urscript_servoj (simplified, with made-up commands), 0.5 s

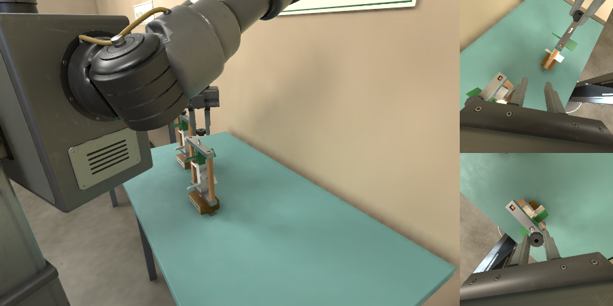R joints 116 13 -104 130 -68 15 -11, 380 -91 261, 0 0 -100, 61 -79 0, 27. L joints 98 45 -99 118 -45 14 77, 467 115 255, -3 -64 -77, -100 4 0, 34. Torso joints 738. Base. Camera -171 -559 531, 75 50 -43, 55 -84 -2
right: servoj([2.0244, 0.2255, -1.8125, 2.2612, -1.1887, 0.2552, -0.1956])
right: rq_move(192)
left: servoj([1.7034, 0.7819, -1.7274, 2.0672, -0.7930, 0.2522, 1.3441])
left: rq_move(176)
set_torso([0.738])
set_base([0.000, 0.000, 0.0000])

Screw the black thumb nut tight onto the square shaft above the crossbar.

right: servoj([1.9992, 0.1935, -1.8180, 2.2430, -1.1859, 0.2246, -0.2276])
right: rq_move(204)
left: servoj([1.7029, 0.7839, -1.7274, 2.0678, -0.7924, 0.2527, 1.3429])
